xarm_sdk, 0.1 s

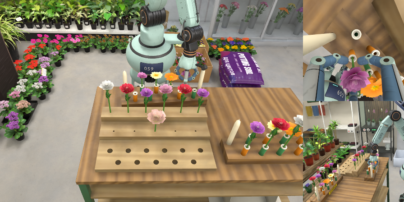R 354 162 105, 9 -1 -100, 32 -95 4, 23, tips 0 -21 133, 16 9 133, -16 9 132. Base. Camera 1262 -60 820, -73 4 -69, 3 100 3
arm.set_servo_cartesian([354.2, 161.6, 104.6, 178.0, -4.8, 18.8])
arm.set_gripper_position(140)
arm.move_thumb(0.0, -21.5, 132.6)
arm.move_index(16.3, 9.3, 132.5)
arm.move_middle(-16.3, 9.3, 132.2)
base.move(0.0, 0.0, 0.0)

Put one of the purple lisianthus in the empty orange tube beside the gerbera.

arm.set_servo_cartesian([354.3, 161.7, 104.8, 178.0, -4.8, 18.8])
arm.set_gripper_position(266)
arm.move_thumb(0.0, -30.8, 132.0)
arm.move_index(26.2, 15.6, 132.4)
arm.move_middle(-26.4, 15.2, 132.2)
base.move(0.1, 0.0, 0.0)
